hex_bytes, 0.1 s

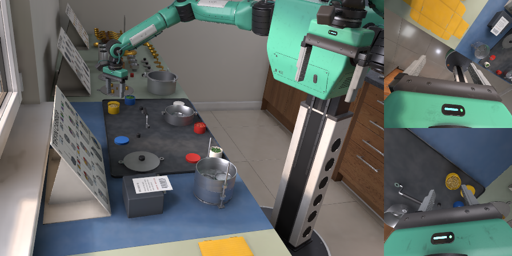R -295 632 1521, 0 100 -1, -87 1 50, 67. L 294 217 670, 0 100 0, -60 0 80, 110. Base. Camera 1504, 5 46 89, 99 -10 0

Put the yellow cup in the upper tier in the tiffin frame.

7E38368747FD80281B638800800800800800800000800800800
